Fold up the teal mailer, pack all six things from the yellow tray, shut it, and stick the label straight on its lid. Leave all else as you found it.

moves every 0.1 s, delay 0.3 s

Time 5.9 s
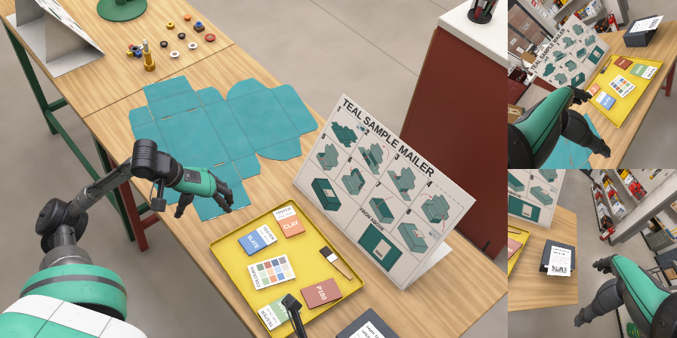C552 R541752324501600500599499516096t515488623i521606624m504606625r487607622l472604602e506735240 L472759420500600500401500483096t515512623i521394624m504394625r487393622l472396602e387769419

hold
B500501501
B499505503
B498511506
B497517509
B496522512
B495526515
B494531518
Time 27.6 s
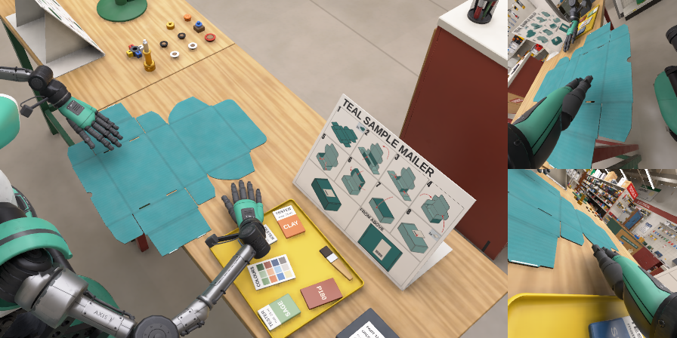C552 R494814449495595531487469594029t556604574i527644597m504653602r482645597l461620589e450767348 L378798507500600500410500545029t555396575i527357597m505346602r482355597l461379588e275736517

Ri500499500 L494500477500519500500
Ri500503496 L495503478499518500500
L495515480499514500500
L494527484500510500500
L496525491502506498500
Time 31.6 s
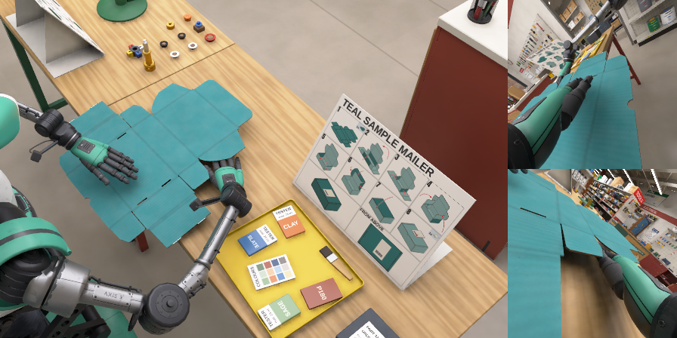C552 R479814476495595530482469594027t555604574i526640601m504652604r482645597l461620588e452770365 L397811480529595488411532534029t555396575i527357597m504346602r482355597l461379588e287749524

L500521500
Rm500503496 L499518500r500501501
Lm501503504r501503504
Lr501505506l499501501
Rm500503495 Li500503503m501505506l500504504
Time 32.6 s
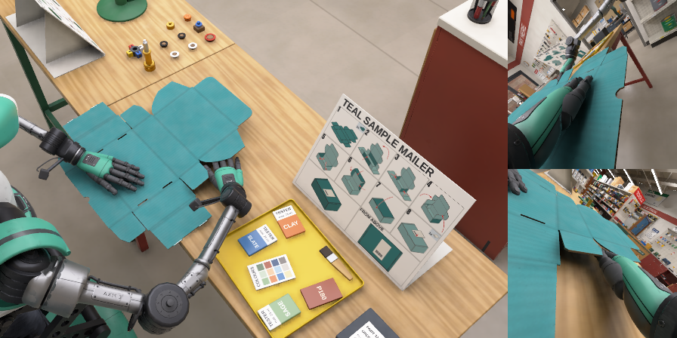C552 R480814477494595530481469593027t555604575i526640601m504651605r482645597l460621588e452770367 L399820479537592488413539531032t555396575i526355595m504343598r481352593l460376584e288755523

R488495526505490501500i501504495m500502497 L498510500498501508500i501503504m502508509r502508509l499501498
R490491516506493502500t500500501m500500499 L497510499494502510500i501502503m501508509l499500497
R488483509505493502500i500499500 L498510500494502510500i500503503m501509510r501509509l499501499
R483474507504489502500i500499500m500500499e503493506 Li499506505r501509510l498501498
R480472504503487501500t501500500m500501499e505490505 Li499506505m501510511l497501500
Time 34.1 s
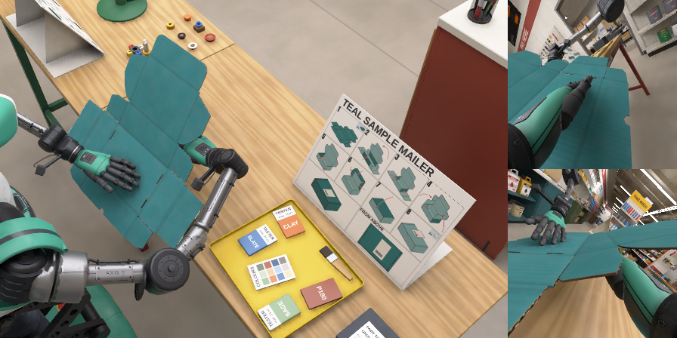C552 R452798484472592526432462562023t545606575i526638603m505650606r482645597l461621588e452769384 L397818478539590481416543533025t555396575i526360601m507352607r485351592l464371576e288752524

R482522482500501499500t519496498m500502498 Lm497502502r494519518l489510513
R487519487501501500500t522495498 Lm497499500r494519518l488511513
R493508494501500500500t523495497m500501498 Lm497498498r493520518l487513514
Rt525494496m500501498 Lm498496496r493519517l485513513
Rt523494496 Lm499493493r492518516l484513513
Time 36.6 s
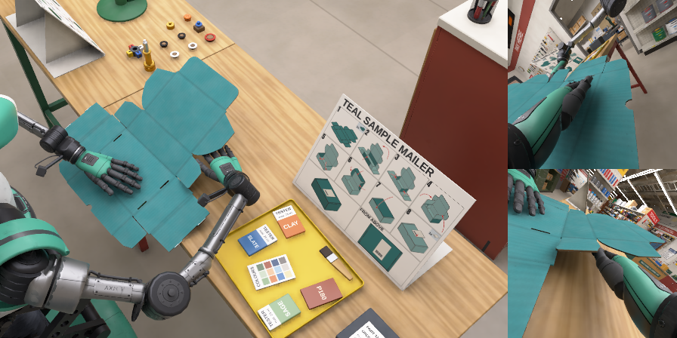C552 R476806478487594531462466586026t557604572i526640601m505650607r482645597l460621588e453769372 L398818477537591483416541536028t555396575i526360601m504347602r478355598l453378585e289753524

Rt500500499m500502498 Lr498510509l494511509
Rt497501499m500501498 Ll494511509
Rt498502499 Lr499511510l495512510
Rt499501499i501503495l500499501 L499511506497496511500r499510511l496512510
Rt497502499i501504495m500500499l500502497 L498499504499497510500r500511511
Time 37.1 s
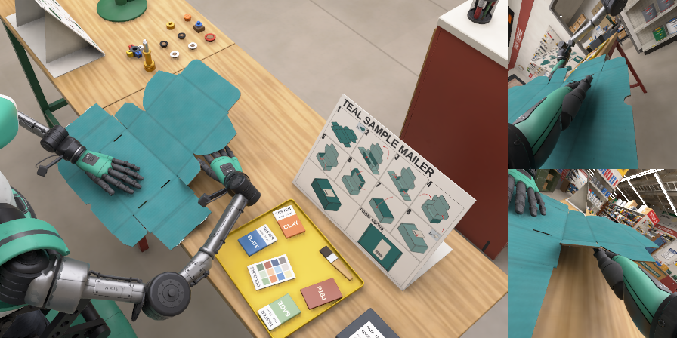C552 R476806478487594531462466586027t553604574i526640601m505652605r482645597l460621588e453769372 L399818478537591483416540535028t555396575i526359601m504347602r478355597l454378584e290753524

Rt500501498i501504494m500504495 L497487502500497510500r501510511l496512510
Rt499501498i501504494 L496477500502498509500l497510508
R500501501t501500499i500500498 L492472501503500507500r501505504l500508506
R500506506499503500500 L482471510503503506500r503496496l505498499
R500512511498504499500t504499500i500499500 L472474521504505507500r503491491l508491494
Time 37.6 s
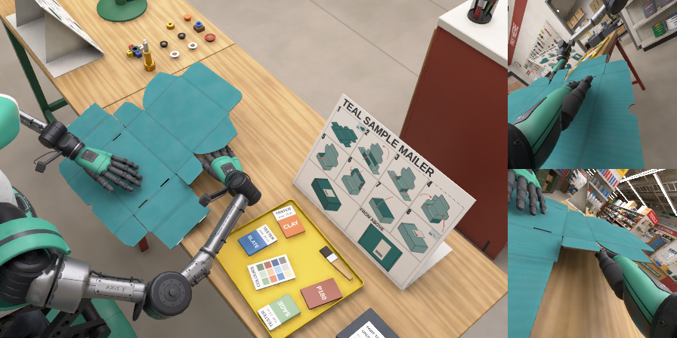C552 R476806478486594531462466586025t550606574i527642599m505649607r482645597l461620588e453769372 L398812478531594486413534535028t555396575i526359601m504347602r479363606l451388594e288750524

R500514512498503499500t505498501i500503496 L465478528504506508500l507490493
R501513511499502499500m500504495 L463480531503507508500r501495495l505491493
R502513510499502499500i500504496 L463481533503507508500l502495495
R501512508i500503496m500504494 L466482530503506507500r500499499
R500507505i500503496m500503496 L480489518501504504500l500498497
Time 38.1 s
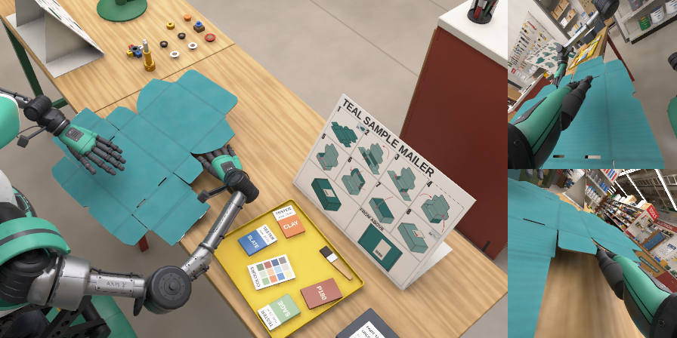C552 R477811483488595530465468588025t554604574i526640602m505650606r482645597l461621588e452770377 L383799490519598491413521544028t555396574i526359601m504347602r482356599l460380588e273736516

Ri500501498m499500500 L493497506500502502500l500498497
Ri501501498 Ll499498497
Ri501501498
R502500497m500500499 L495499502501500500500
R509500488500501500500i500501500 L478499510503501501500e484494482
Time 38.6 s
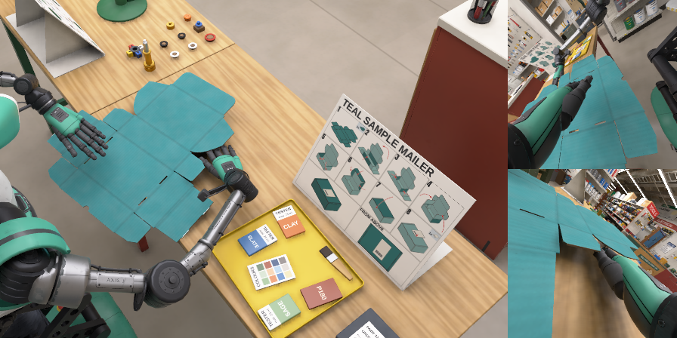C552 R477814486489595529466469589027t555604574i526643598m504650607r482645597l461621588e451771380 L373794498512599493415514550028t555396574i526359601m504347602r482355598l461379588e267731510

R516500479 L461498518505503501500l500498497e474489467
R518499475500501500500m500505494 L453497521506503501500e472487459
R518499473499502500500i500501499m500506492 L451498521506503502500
R517495468499505500500i500500499m500506492e503493471 L451499522506504502500
R515492461499508500500i500501498m500504494e502491460 L451500521507505502500
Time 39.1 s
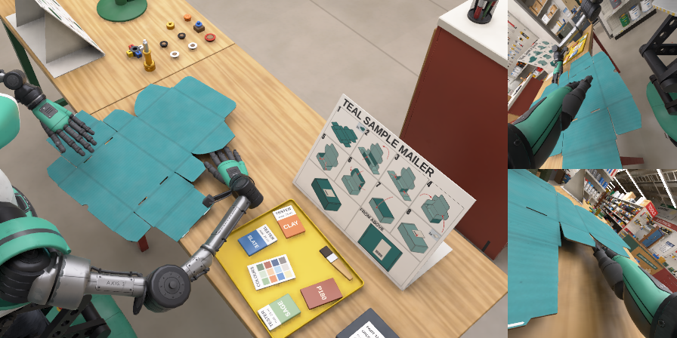C552 R483814478489595530467469589027t555604574i527644597m504648608r482645597l461621588e452771375 L359793504511599499416510553028t555396574i526359601m504347602r482355598l461379588e258727498

R514488456498511500500i500500499m500500499 L450504518508506501500
R512486454498513500500i500500501l500499501 L450508515510506500500
R511485453498513500500l499502497 L451514512511507500500
R510487458498511500500m500504495 L455521511510508500500
R507492475499506500500m500505494 L471534507506506500500
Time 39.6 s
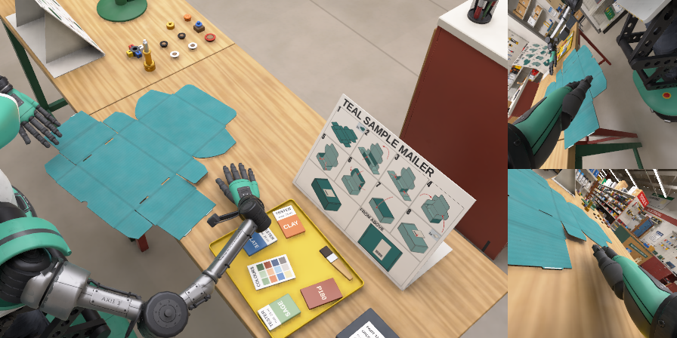C552 R491809457495596529482471594028t555604574i527644595m504649607r482645597l461621588e452766354 L333795515511599512421502561028t555396574i526359601m504347602r482355598l461379588e249724477

Ri500501499 L487542505503502501500
L497529503
R500500501500500501500
Ri500501499
hold
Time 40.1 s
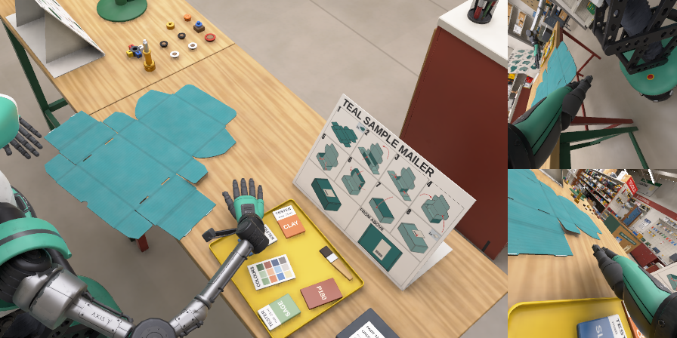C552 R494806446498596528492472596028t555604574i527645596m504650606r482645597l460621588e450762343 L320810518512597521426495567028t555396574i526359600m504347602r482355598l461379588e248725473

hold
hold
R500500501
R500500501
hold
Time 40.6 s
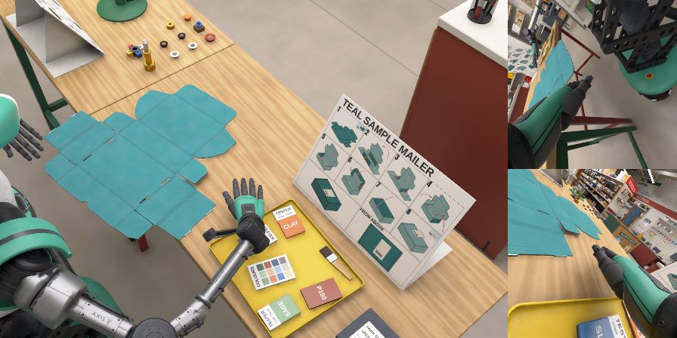C552 R494806445498596528492472596029t555604574i527645595m504650606r482645597l460621588e450762343 L320810518512597521426495567028t555396574i526359600m504347602r482355598l461379588e248725473

hold
R500500500 L500501501
L504503505
L509505510
L514503515500502499500
L517501518500504499500
L519500520500505500500
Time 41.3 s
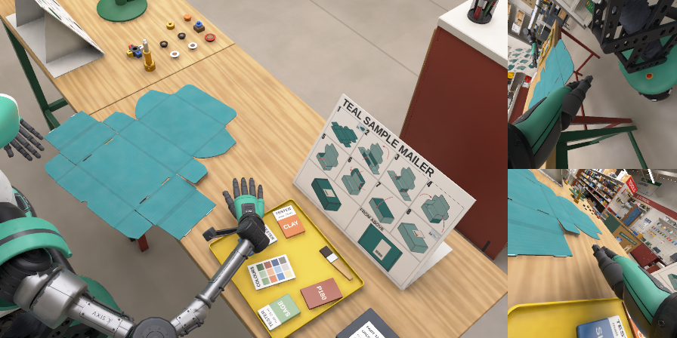C552 R494806446498596528492472596029t555604574i527645595m504650606r482645597l460621588e450762343 L321811520512597521426495567028t555396574i526359600m504347602r482355598l461379588e249726477

L521500521501506500500
L522499522501506500500r500499498
L523499521500506500500r500500499
L522499520500506500500
L520500518500506500500
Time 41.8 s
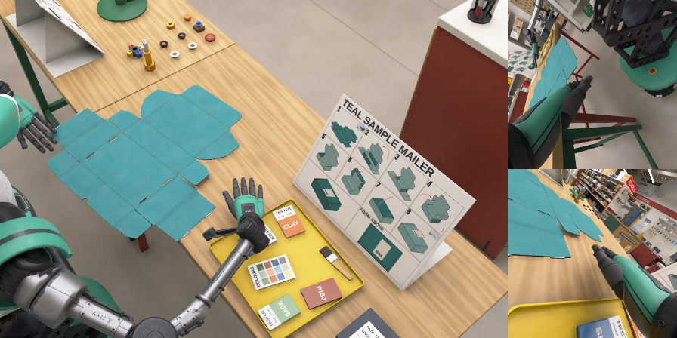C552 R494806446498596528492472596029t555604574i527645595m504650606r482645597l460621588e450762343 L331812530514597520432495573028t555396574i526359600m504347602r482355598l461379588e254731493

L516500515501505500500
L512500512501503500500r500501502
L506500506r499500500
Lr499501501
Lr499500500
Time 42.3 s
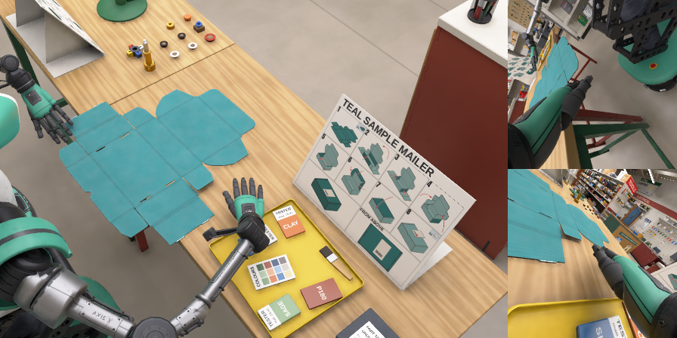C552 R494806446498596528492472596029t555604574i527645595m504650606r482645597l460621588e450762343 L341812540516597519440495580028t555396574i526359600m504347602r483355597l461379588e262734505

L500500500
L501500501500501500500
L506500506500502500500
L511499511500503500500
L513499512500504500500
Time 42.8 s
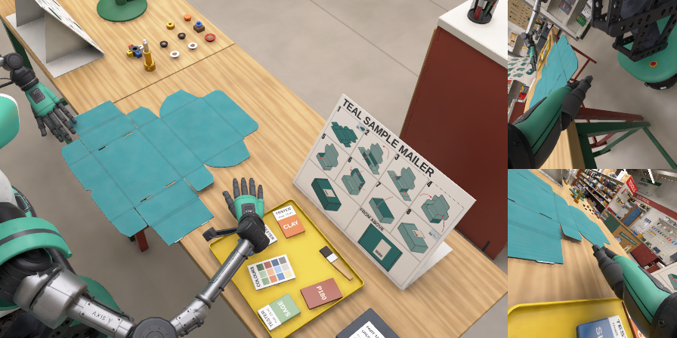C552 R494806446498596528492472596029t555604574i527645595m504650606r482645597l460621588e450762343 L343812541516597519440494580028t555396574i526359600m504347602r482355598l461379588e263735506

L511496509500503500500
L502480499
L497464488499500501500e487499487
L503465474497499502500
L515477463495497503500
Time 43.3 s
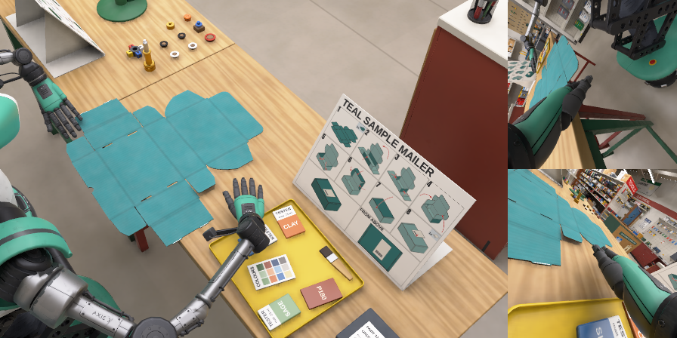C552 R494806446497596528492472596029t555604574i527645595m504650606r482645597l460621588e450762343 L348810545517597517445495583028t555396574i526359600m504347602r482355598l461379588e267736510

L522487457494496505500
L525490456494497505500
L525494456494497504500
L525497456495497502500
L526502455497497501500
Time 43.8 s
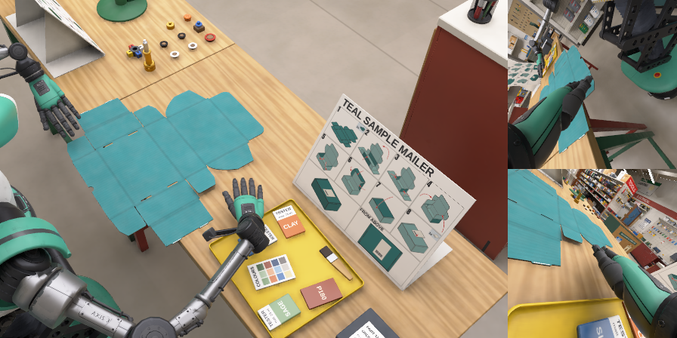C552 R494806446497596528492472596029t555604574i527645595m504650606r482645597l460621588e450762343 L354797528511599511442497581028t555396574i526359600m504347602r482355598l461379588e265735508

L526506456498497501500
L527508456498497501500
L525508459498497501500
L516505474r501500500
hold
